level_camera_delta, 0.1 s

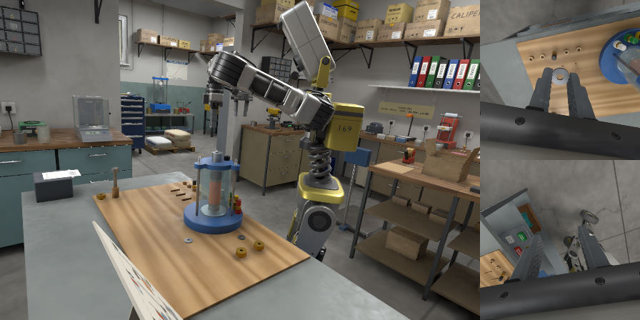R 16 150 1491, 0 100 0, 88 0 47, 47. L -93 158 1085, 0 100 0, 23 0 -97, 21. Base. Camera 1301, 2 26 96, 100 -9 0

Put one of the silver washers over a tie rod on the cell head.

R500500500 L500500500500500500479 B500500505
